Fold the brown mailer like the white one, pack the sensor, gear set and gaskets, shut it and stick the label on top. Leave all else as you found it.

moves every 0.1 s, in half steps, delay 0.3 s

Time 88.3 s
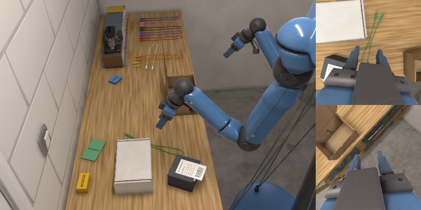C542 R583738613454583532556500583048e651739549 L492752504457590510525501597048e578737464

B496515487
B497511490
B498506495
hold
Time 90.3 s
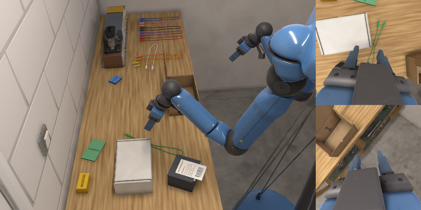C542 R588738605456583535562500578048e651739534 L478747497459590512528501596059e565735457

L412458449501490498500
L409458450501490498500
L409460450498490499500
L409460450498490499500
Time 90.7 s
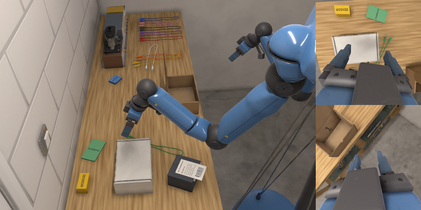C542 R588738605456583535562500578048e651739534 L457738486461591509521500598094e547728459

L408460451499490497500
L410460452499490497500
L411458451500490500500
L411458451500490500500
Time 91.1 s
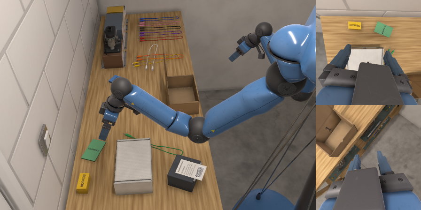C542 R588738605456583535562500578048e651739534 L436729475462592505513500599094e529716457

L413460454499490497500
L418464457499492497500
L447476472500494500500
hold
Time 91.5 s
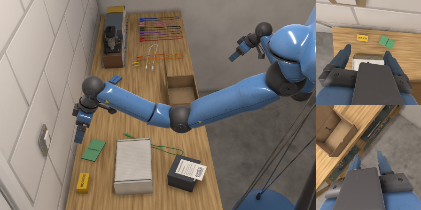C542 R588738605456583535562500578048e651739534 L416721464464593502506500600094e513698454

L499498502
hold
hold
R500504500 L502504501
